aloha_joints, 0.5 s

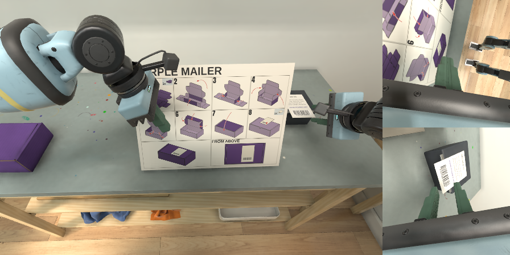R joints 89 73 -75 116 39 -52 -33, 573 -370 127, 74 2 -67, 67 2 74, 28. L joints 109 35 -77 108 95 -80 -17, 469 63 191, 0 -37 -93, -100 -1 1, 0. Torso joints 421. Base. Head 0 50. Camera 183 0 524, 65 0 -76, 0 -100 0
[1.897, 0.609, -1.338, 1.879, 1.654, -1.397, -0.301, 0.00, 1.554, 1.267, -1.317, 2.028, 0.688, -0.906, -0.568, 0.26, 0.421, 0.000, 0.000, 0.000, 0.001, 0.870]

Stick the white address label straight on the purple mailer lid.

[1.896, 0.609, -1.338, 1.878, 1.654, -1.397, -0.302, 0.04, 1.352, 1.286, -1.284, 2.060, 0.166, -0.765, -0.210, 0.26, 0.421, 0.000, 0.000, 0.000, 0.001, 0.870]
